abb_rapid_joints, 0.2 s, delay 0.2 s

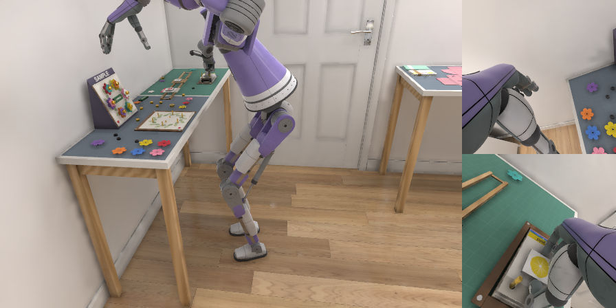R joints 90 125 -113 125 34 -63 136, 116 -589 830, 4 -2 -100, -28 -96 1, 28, tips 16 17 107, 16 77 108, 6 43 72, -10 41 62. L joints 45 106 16 124 100 -78 37, 399 325 1180, 0 0 -100, -100 0 0, 96, tips 15 12 123, 21 -106 124, 4 -106 125, -13 -107 122. Torso joints 412. Base. Camera 214 1371 1346, -9 -87 -48, -99 13 -5
T_ROB_R: MoveAbsJ [90.5,124.8,-113.0,125.0,33.6,-63.1,135.8], vmax, fine, tool0;
T_ROB_R: g_MoveTo 27.8;
T_ROB_R: Set_thumb [15.8,16.8,107.0];
T_ROB_R: Set_index [16.0,76.5,107.6];
T_ROB_R: Set_middle [6.3,42.7,71.6];
T_ROB_R: Set_ring [-9.9,41.2,62.2];
T_ROB_L: MoveAbsJ [44.5,106.2,16.4,123.5,100.4,-78.0,37.5], vmax, fine, tool0;
T_ROB_L: g_MoveTo 96.0;
T_ROB_L: Set_thumb [15.0,12.0,123.1];
T_ROB_L: Set_index [21.1,-105.7,124.2];
T_ROB_L: Set_middle [4.0,-106.2,125.3];
T_ROB_L: Set_ring [-12.5,-106.9,121.5];
Set_torso [411.9];
Set_base [0.0,0.0,0.0];

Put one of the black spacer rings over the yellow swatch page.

T_ROB_R: MoveAbsJ [88.3,128.7,-106.0,127.9,38.7,-64.6,131.2], vmax, fine, tool0;
T_ROB_R: g_MoveTo 28.0;
T_ROB_R: Set_thumb [16.0,16.6,106.9];
T_ROB_R: Set_index [15.6,76.0,107.6];
T_ROB_R: Set_middle [6.3,43.6,74.2];
T_ROB_R: Set_ring [-9.9,40.7,65.8];
Set_base [-0.1,-0.1,0.0];
